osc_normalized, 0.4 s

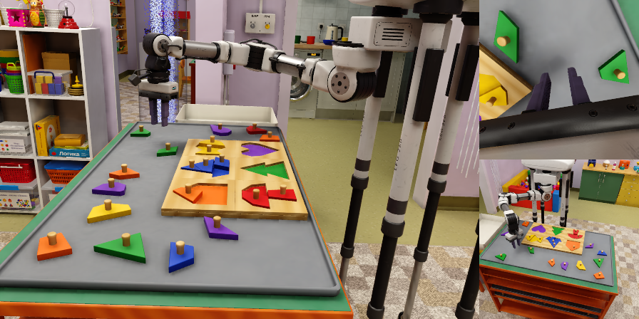R 792 -47 79, 0 0 -100, 89 -45 0, 28. Base. Camera 566 1123 388, -2 -94 -34, -100 0 4

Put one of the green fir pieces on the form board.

[0.292, -0.433, -0.031, 0.002, 0.004, -0.157, 0.49, 0.000, 0.000, 0.000]
